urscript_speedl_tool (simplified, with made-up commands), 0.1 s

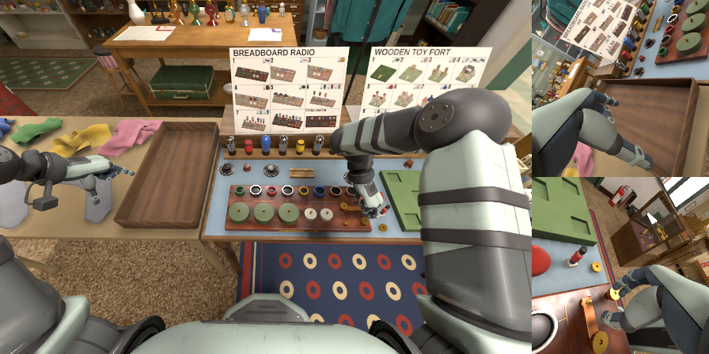R 300 557 295, 0 100 0, 55 0 -84, 34, tips 11 17 104, 21 63 105, 5 63 105, -8 35 50. L -380 421 282, 0 100 0, -52 0 -86, 61, tips 12 11 103, 13 -89 104, 5 -36 62, -9 -34 55. Base. Camera 1396, 0 80 59, 100 0 0

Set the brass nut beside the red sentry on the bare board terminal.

right: speedl(in_tool([0.021, 0.062, -0.005, 0.02, -0.01, -1.76]), a=5)
right: rq_move(137)
right: set_thumb([0.000, 0.000, 0.000])
right: set_index([0.000, 0.000, 0.000])
right: set_middle([0.000, 0.000, 0.000])
right: set_ring([0.000, -0.004, 0.010])
left: speedl(in_tool([0.000, 0.000, 0.000, 0.00, 0.00, 0.00]), a=5)
left: rq_move(61)
left: set_thumb([0.000, 0.000, 0.000])
left: set_index([0.000, 0.000, 0.000])
left: set_middle([0.000, 0.000, 0.000])
left: set_ring([0.000, 0.000, 0.000])
set_base([0.000, 0.000, 0.00])
